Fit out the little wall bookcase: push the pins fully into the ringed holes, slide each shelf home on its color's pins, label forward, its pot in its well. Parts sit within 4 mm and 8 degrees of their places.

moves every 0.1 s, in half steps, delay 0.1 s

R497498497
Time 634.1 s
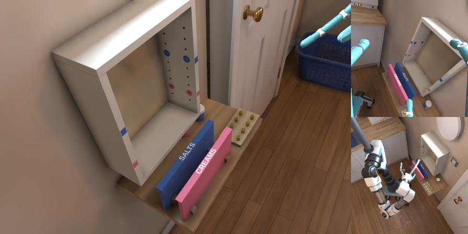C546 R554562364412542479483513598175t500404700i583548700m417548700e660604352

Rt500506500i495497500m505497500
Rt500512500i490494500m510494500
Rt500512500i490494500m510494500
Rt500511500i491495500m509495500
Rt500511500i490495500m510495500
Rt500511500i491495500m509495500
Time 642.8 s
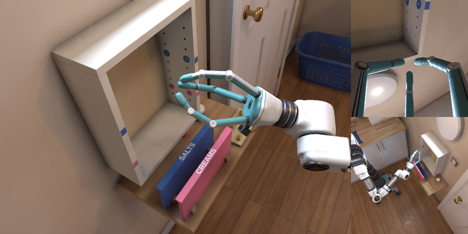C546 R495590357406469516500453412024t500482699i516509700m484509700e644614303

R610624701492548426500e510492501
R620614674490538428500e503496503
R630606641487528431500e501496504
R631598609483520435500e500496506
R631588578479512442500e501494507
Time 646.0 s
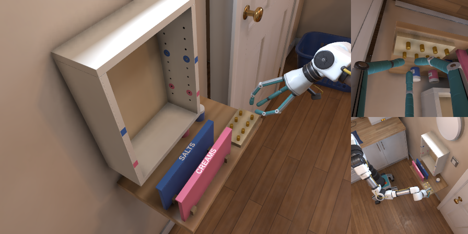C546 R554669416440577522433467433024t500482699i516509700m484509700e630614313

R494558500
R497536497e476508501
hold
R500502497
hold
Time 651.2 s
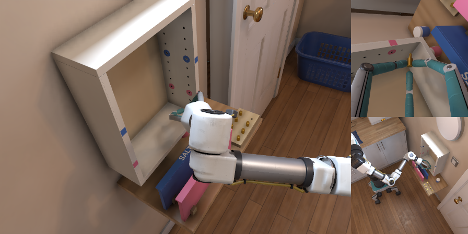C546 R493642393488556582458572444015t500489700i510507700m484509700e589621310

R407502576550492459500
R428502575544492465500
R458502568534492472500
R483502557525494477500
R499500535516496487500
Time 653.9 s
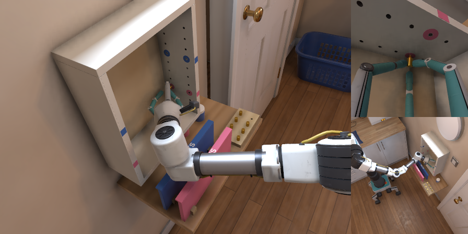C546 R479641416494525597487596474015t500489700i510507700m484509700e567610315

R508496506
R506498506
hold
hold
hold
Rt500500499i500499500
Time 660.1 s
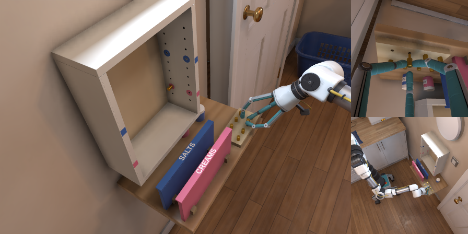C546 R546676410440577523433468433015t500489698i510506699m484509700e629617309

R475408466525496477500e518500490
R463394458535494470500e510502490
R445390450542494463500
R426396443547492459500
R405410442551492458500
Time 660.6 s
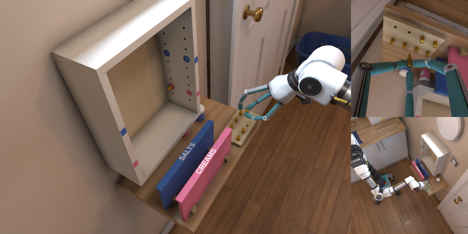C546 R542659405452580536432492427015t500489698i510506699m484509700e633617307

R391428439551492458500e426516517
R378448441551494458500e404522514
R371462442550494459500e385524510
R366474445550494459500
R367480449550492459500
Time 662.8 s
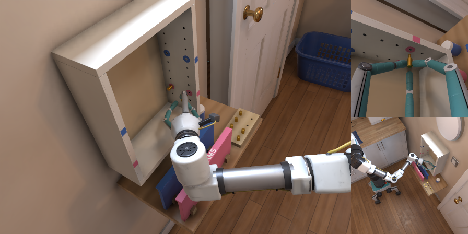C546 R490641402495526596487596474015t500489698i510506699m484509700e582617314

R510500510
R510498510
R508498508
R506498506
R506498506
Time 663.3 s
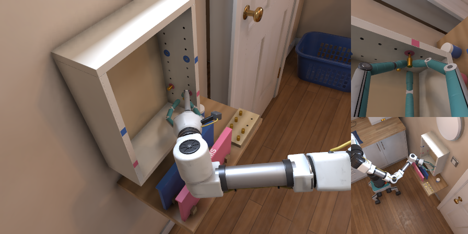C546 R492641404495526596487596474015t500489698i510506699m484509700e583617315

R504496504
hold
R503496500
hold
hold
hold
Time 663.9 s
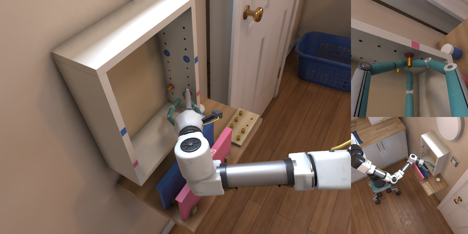C546 R493641405495526596487596474015t500489698i510506699m484509700e584616315

R501496501499502501500
R504494504496504504500
R507494507
R507494507
R507496507
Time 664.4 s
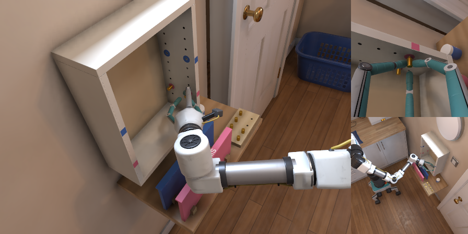C546 R493641406496527596485595472015t500489698i510506699m484509700e583616315

R506496506
hold
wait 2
R501498499t500500501i500499501
R500498497t500499500i500499500
Ri501500500m499501500
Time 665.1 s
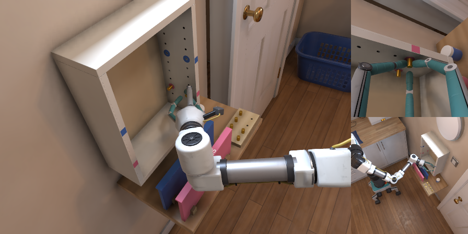C546 R494641407496528596484595472015t500489699i509507699m484509700e584616316

Rt500499499i501500499m498501500
Rt500498500i502501500m497502500
Ri502501500m499501500
Rt500499500m501499500
Rt500498500i503501500
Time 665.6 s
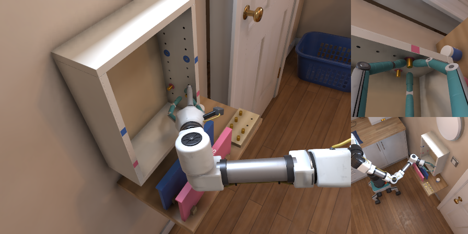C546 R494641407496528596484595472020t500486699i512508699m482511700e584616316

Rt500497501
Ri503500501m501499500
R494496486499500501500
R484496467497500503500t500499500i501500500
R484494448489502508500
R500492435476504521500
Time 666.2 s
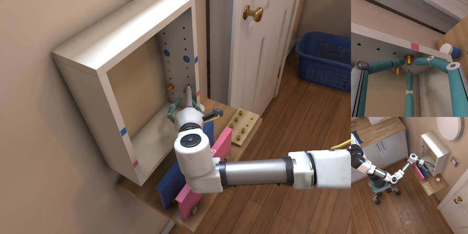C546 R493641405496529596484594471023t500482700i516509699m484509700e584616315

R525490435462506533500
R548490441453506541500
R569492453449508545500
R585496469448508547500
R602500489445508547500
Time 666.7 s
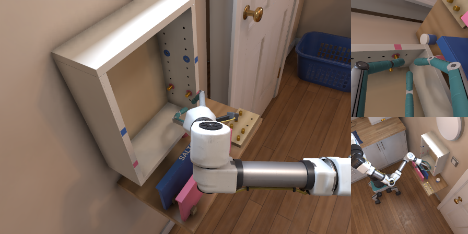C546 R499642393489553584461576448024t500482699i516509699m484509700e591621312

R616502509446508545500
R629506527446508545500
R634510538449508545500
R631518544449508545500
R623530544449508545500e609478485
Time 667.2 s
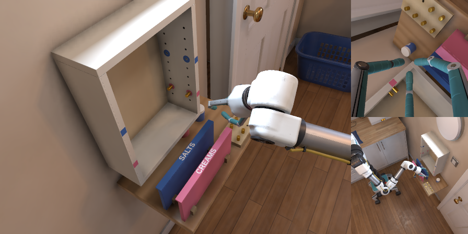C546 R523646395472575561439535429024t500482699i516509699m484509700e616620310

R605550540448508547500e582484480
R582570534445508547500e554492480
R559590525448508547500e528500483
R535604518453508541500e504506487
R520610508463506534500e489512492
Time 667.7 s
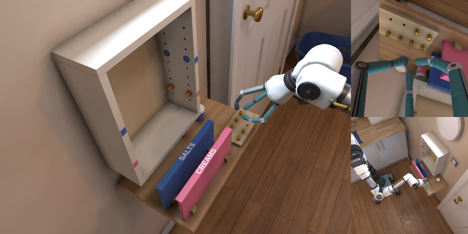C546 R540659401450580533432487428024t500482699i516509699m484509700e632617307

R507602504476504521500
R503588500487502513500
R500570497
R501548496
hold
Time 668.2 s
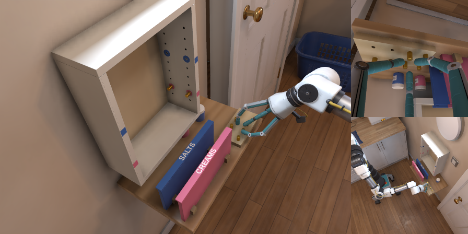C546 R541678402440576523433467433024t500482699i516509699m484509700e630620305

R500508497
hold
R500498497
hold
Rt500507500i494496500
hold
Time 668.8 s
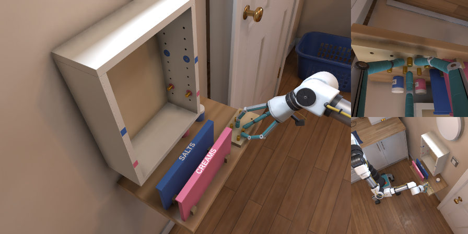C546 R541681402440577523433468433023t500482699i515509699m484509700e629621304

Ri495497500
Rt500503500i497498500
Rt500504500i496497500
Rt500506499i494496499
Rt500506498i493495498
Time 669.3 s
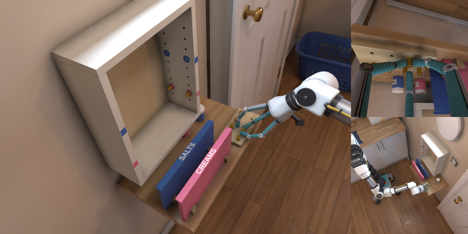C546 R541681402440577523433468433016t500488700i511507701m484509700e629621304

Rt500506498i493493497
Rt500506497i493491496
hold
hold
hold
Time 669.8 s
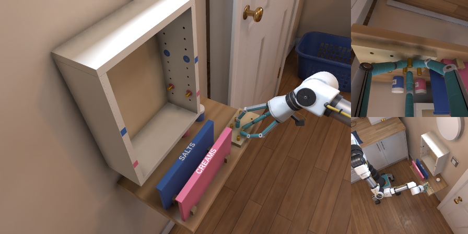C546 R541681402440577523433468433014t500489699i509507700m484509700e629621304

R500486497
R500474497
R500460497499500499500
R500450497496502501500
R499432499486506503500
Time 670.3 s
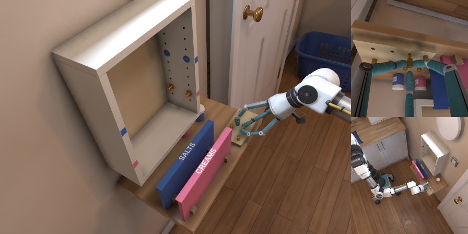C546 R541677402440577523433468433014t500489699i509507700m484509700e630620305

R497416497475510508500e496480533
R489392492460514511500e486472545
R479380484448518516500e473470552
R458380472439522518500
R435396458434524518500
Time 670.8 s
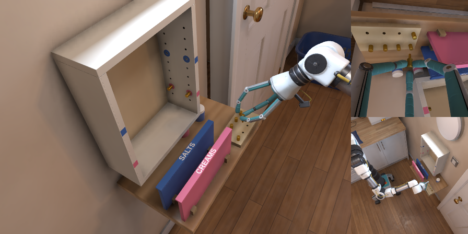C546 R539659400436576511430449449014t500489699i509507700m484509700e629616311

R411422442436524518500
R395446432441522517500
R387468424445520516500
R383480422448518516500
R381486421448518516500
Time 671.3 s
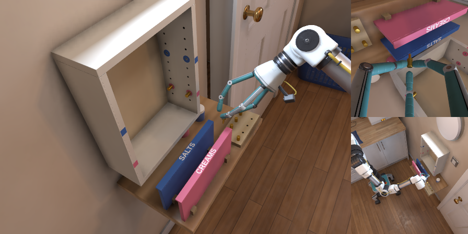C546 R519645387428569490433427488014t500489699i509507700m484509700e618616316

R381488421448518516500
R381488421450518516500e422532470
R380488419450518516500e421532463
R377490425450520516500e417530462
R374490436452520514500e414520467
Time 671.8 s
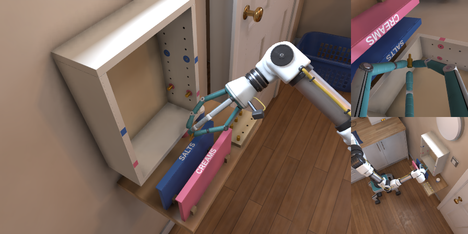C546 R494643370419555478441423523014t500489699i509507700m484509700e603622310

R368492462455518514500
R364494489459516513500
R364496520465512510500
R370498540472512508500
R381498548476510507500
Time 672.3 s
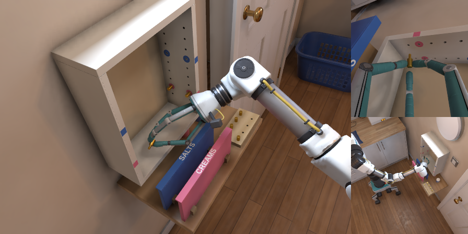C546 R467641366412540473452430552014t500489699i509507700m484509700e583622307

R395500542480510506500
R415498523482508504500
R436498501484508504500
R462498490
hold
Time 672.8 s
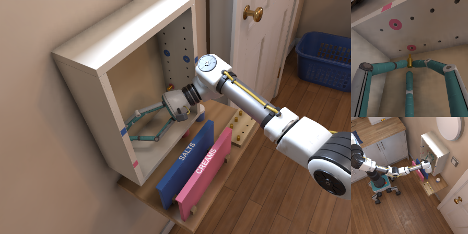C546 R448641372410532472458436564014t500489699i509507700m484509700e565610314

hold
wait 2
R500496494
hold
R499496490
R494496486
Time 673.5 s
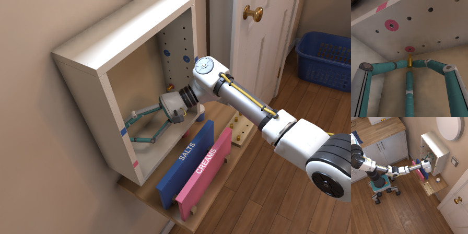C546 R446641371409532473459437565014t500489699i509507700m484509700e564610313

R490498482
R489498480
R492498483
R493498487
R496496490
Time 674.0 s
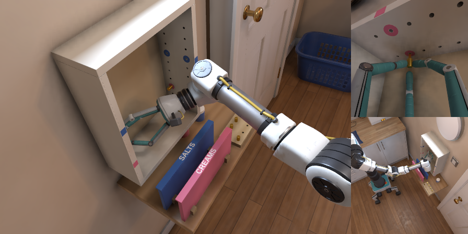C546 R444641369409532473458437565014t500489699i509507700m484509700e563612312

R494496492
hold
hold
hold
R499498493497502500500
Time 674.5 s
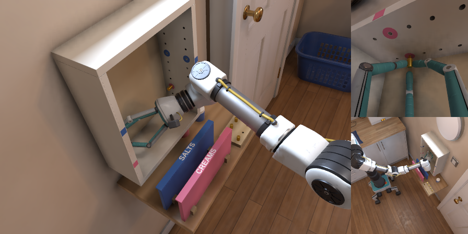C546 R443641368409532473458437565014t500489699i509507700m484509700e563612311

R497498489496502501500
R494500486
R494498486497502503500
R493498487
R494496489
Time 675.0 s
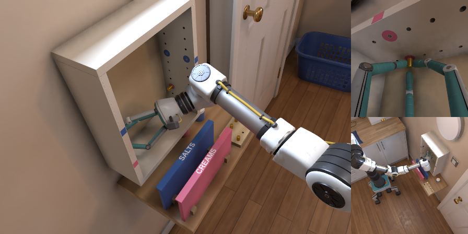C546 R443641366409530473460438567014t500489699i509507700m484509700e563613310

hold
Rt500500501i501498500
Ri502496499
Rt500501501i502495499
Rt500503500i501494499
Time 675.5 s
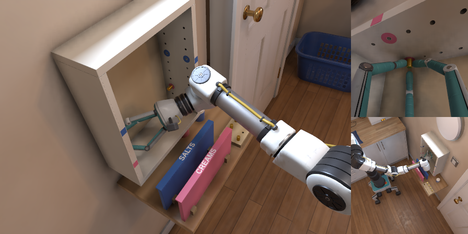C546 R442641366408530474460438568016t500487700i510507700m484509700e563614309

Rt500505499i499493499
Rt500502499i499497499
R501498496t500499500i499501500
Ri500501500m499501500
Rt500498500i501501500m498501500
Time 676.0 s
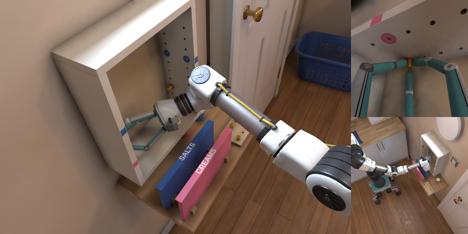C546 R442641366408530474460438568016t500488700i512506700m484509700e563614309

Rt500497500i502501500m497502500
Rt500496500i503501500m497502500
Rt500494500i504502500
R500496497t500494500i503501500m500499500
Rt500494501m502499500
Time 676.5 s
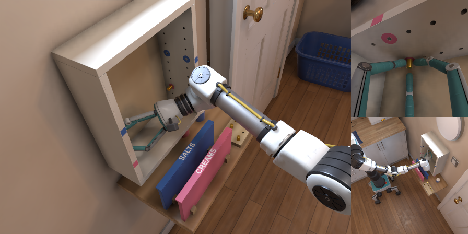C546 R442641366408530474460438568023t500485700i514508700m480511700e563614309

Ri502501500m502499500
Rm502499500
hold
Ri500499500
hold
R500498494
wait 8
R516498510501500499500t500497501
R537496520503500497500
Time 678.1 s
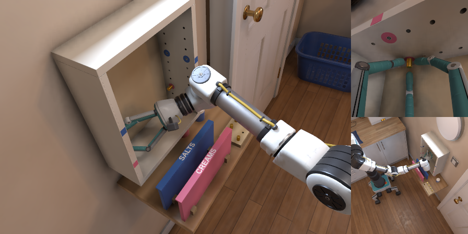C546 R442641366408530474460438568025t500481700i516509699m483510700e563613309

R568496511508498494500t500499501i500501500
R595494487514498492500t500501499m501500500
R616494463520498489500t500502499
R629492451525496486500t500502499e610566455
R637494459530496482500t500501499e613552463
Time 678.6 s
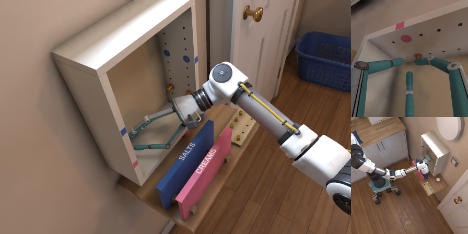C546 R458641365410537476456435562025t500480700i516509699m484510700e573619307

R641496475534494480500e612534476
R640498501538494476500
R637500524542494475500
R631502544545494472500
R626502558547494470500
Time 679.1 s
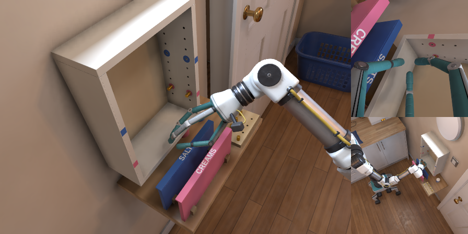C546 R487642365418555485444429543025t500481699i516509699m484510700e596627303

R623504564548492469500
R622504568550492470500e579474525
R620506567550494470500
R620508567551494469500
R616516565554494466500
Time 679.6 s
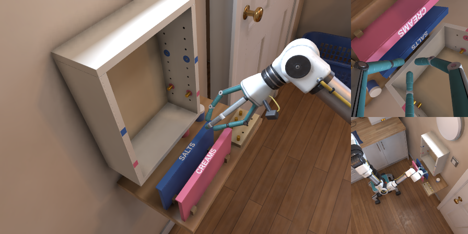C546 R513645380431573504429432515025t500481699i516509699m484510700e614623307

R609530561557494463500
R589554547559494463500
R566578533562494463500e548514455
R540600514559494463500e527530439
R518614501554494466500e506538432
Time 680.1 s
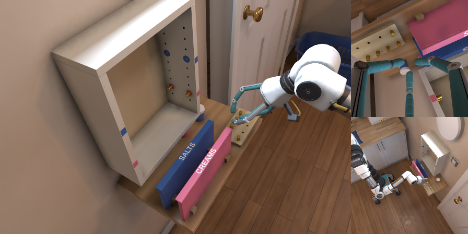C546 R533656393450580533414451487025t500481699i516509699m484510700e629620305

R503612494540494475500e493536439
R499602493525496486500
R500584494
R501566496506500497500
R500538497
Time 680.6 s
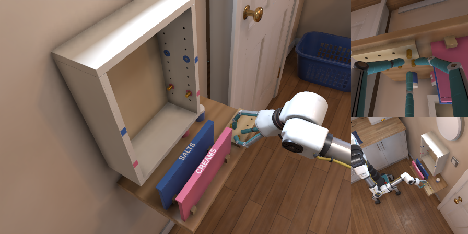C546 R535677394459577549409467476025t500481699i516509699m484510700e629627294

R500518497
hold
hold
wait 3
Rt500508500i493496500
hold
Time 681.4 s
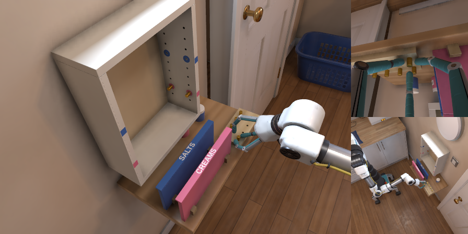C546 R535681394460577550408468475024t500482699i516509699m484510700e628628292

hold
Ri497498500
Rt500503500i496497499
Rt500505500i494495499
Rt500506499i493494498
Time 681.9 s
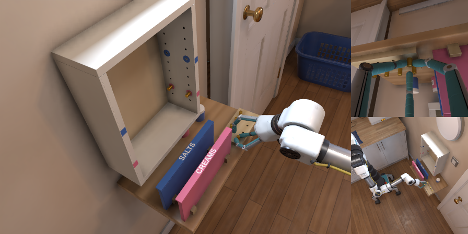C546 R535681394460577550408468475016t500488700i511507700m484510700e628628292

Rt500506498i493493497
Rt500506497i492491495
hold
hold
hold
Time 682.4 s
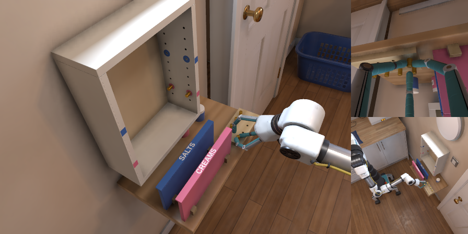C546 R536681394460577550408468475015t500489700i509506700m484510700e628628292

R500486497
R500474497
R500460497
R500450497497500503500
R500432500489502508500
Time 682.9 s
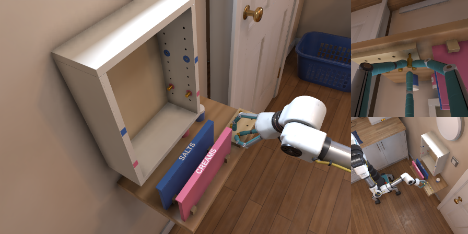C546 R536677394460577550408468476015t500489700i509506699m484510700e629627293

R499414501477504514500
R493390499463504523500
R482378493450504530500e494464568
R460378477443504534500
R435392463439506535500
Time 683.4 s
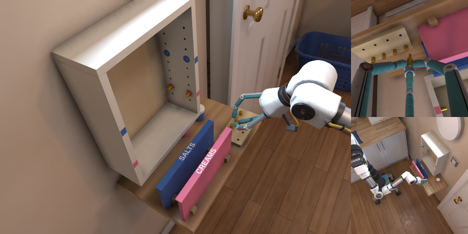C546 R533659393451580534413452487015t500489700i509506699m484510700e630622301

R411420448439506535500
R395446438442506535500
R385468431446504534500
R381480429449504531500
R380486428450504530500e414522487
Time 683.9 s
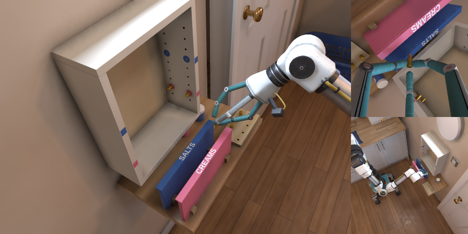C546 R514645381433574505427433514015t500489700i509506699m484510700e618621309

R377488428450506530500e410524480
R377490428450506530500e410522474
R376490432452506531500e412518474
R373492446452506531500e407510480
R370494460452506531500e401502489
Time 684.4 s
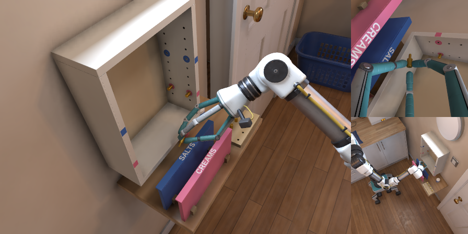C546 R488642365419556485443429542015t500489700i509506699m484510700e600626305

R376496483456504527500e398488503
R387498500462504524500
R411500499470504518500
R435500489477504514500
R462500484486502508500
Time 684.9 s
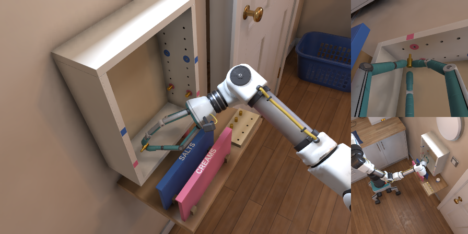C546 R464641362410535474456435563015t500488700i509506699m484510700e581624304

hold
R494496494
hold
hold
hold
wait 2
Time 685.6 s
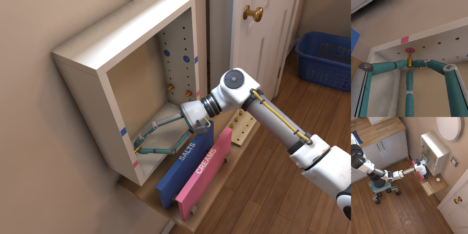C546 R460641360409532473458437566015t500488700i509506699m484510700e578624303

R501498499
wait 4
R499498493
R494498489
R492498486
R490496484
R492496486
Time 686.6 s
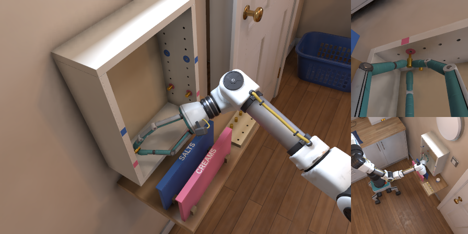C546 R459641359409532473458437566015t500488700i509506699m484510700e578624302

R492498489
R493498490
R494498492
R497496492
hold
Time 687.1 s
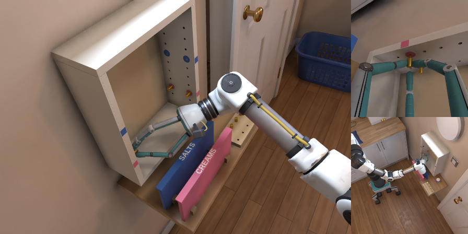C546 R458641358409532473458437566015t500488700i509506699m484510700e577624301

hold
hold
R497496494
R496496490501500499500
R493496487
R493496487
